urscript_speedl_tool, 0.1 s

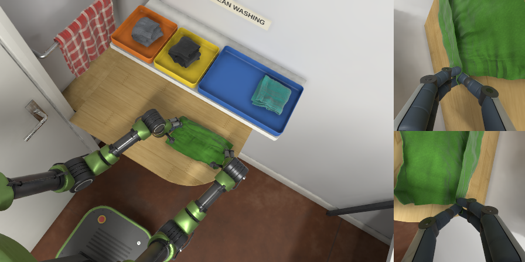R 277 1211 365, 9 65 75, 6 -76 65, 0, tips 0 -5 145, 12 4 147, -12 4 147. L 47 1209 497, 62 65 43, -54 76 -37, 0, tips 0 4 146, 12 -5 147, -12 -5 148. Base. Camera 1284, 11 93 36, 99 -11 0

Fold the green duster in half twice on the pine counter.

speedl(in_tool([0.026, -0.068, -0.011, 0.10, 0.05, 0.06]), a=5) # right
rq_move(255) # right
set_thumb([0.000, 0.000, 0.000]) # right
set_index([0.000, 0.000, 0.000]) # right
set_middle([0.000, 0.000, 0.000]) # right
speedl(in_tool([0.025, 0.054, -0.007, -0.16, 0.02, -0.03]), a=5) # left
rq_move(255) # left
set_thumb([0.000, 0.000, 0.000]) # left
set_index([0.000, 0.000, 0.000]) # left
set_middle([0.000, 0.000, 0.000]) # left
set_base([0.000, 0.000, 0.00])
